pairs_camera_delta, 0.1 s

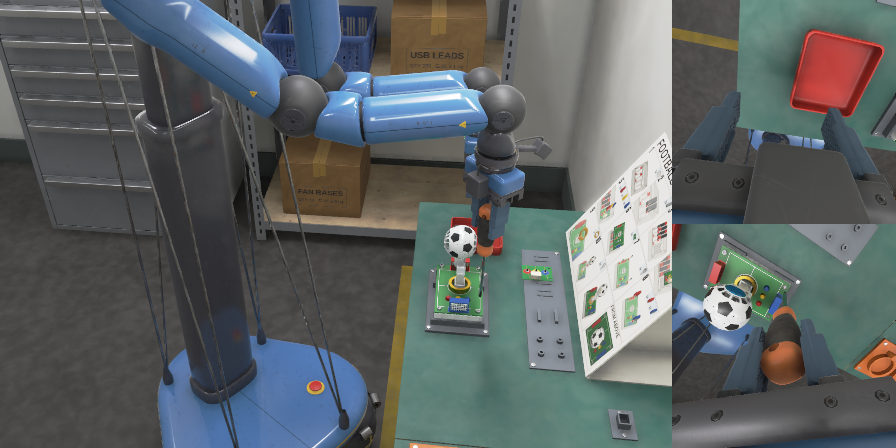R 261 1 1331, 2 80 60, 53 50 -68, 33. L 296 -94 1668, 3 80 60, -14 60 -79, 82. Base. Camera 1045, -3 -80 -60

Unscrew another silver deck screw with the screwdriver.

R: position x=+0 y=+0 z=-1 rotation rx=+0.0 ry=-0.1 rz=-0.2 grip=-33 | L: position x=+0 y=+0 z=+0 | base forward=+0 left=+0 turn_left=+0.0
